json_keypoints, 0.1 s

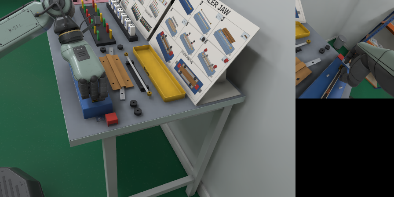R 546 -164 864, 1 -4 -100, 5 -100 4, 7, tips 22 38 129, 24 75 131, 8 52 90, -13 48 80. Base. Camera 375 -690 1361, 42 60 -68, 86 -51 7
{"arm": {"points": [544.9, -158.7, 984.1, 544.9, -150.6, 863.6, 546.3, -177.3, 864.8], "thumb": [22.1, 37.8, 128.6], "index": [23.8, 74.9, 130.5], "middle": [8.1, 52.2, 89.7], "ring": [-13.3, 48.1, 80.2]}, "base": [0.0, 0.0, 0.000]}

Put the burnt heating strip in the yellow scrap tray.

{"arm": {"points": [545.1, -158.6, 981.0, 545.0, -150.8, 860.5, 546.4, -177.3, 861.7], "thumb": [22.0, 38.0, 128.5], "index": [23.7, 75.0, 130.5], "middle": [8.6, 52.2, 89.4], "ring": [-13.3, 48.0, 80.2]}, "base": [-0.2, 0.0, 0.000]}
